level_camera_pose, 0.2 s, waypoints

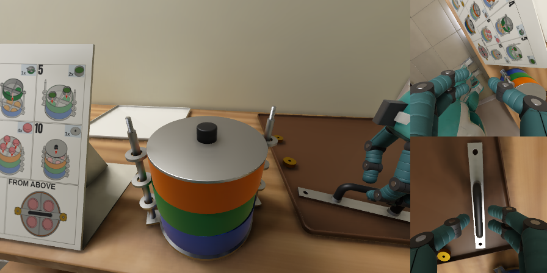R 275 198 190, 0 100 -1, -33 -1 -95, 25, tips 0 -21 145, 12 21 146, -12 21 147. L -258 -75 140, 0 100 0, 64 0 77, 25, tips 0 22 146, 12 -21 147, -12 -21 146. Base. Head -1 30. Camera 260, 0 50 87, 100 0 0
R569550297500600499467499405025t500500500i500500500m500500500 L435481285500600500564500577025t500500500i500500500m500500500 B500500500 E500500

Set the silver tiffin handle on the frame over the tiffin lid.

R569551297500600499467499405025i500499500 L435481285500600500564500577026t500499500
